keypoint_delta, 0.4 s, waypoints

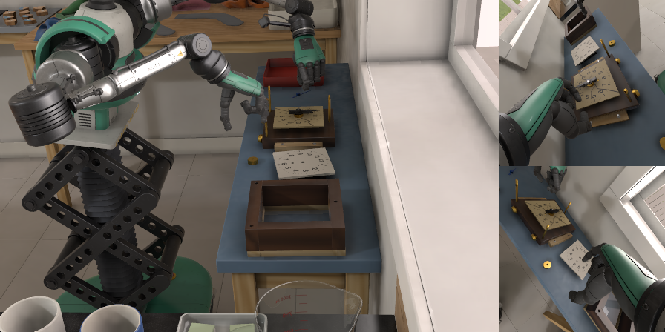R -44 559 1271, 1 100 0, 94 0 34, 47, tips 15 4 123, 15 89 124, 7 44 74, -10 40 66, -21 39 59. L 107 607 1577, 0 100 1, -13 -1 99, 13, tips 18 -27 106, 17 -66 107, 6 -43 74, -10 -41 66, -21 -40 59. Base. Camera 1552, -3 47 88, 100 7 0

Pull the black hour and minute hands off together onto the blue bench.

R500499500495501498504500501t500500500i500500500m500501499r500500500l500500500 L498506426510501502495501492t500501500i500500500m500500500r500500500l501501501 B500500500
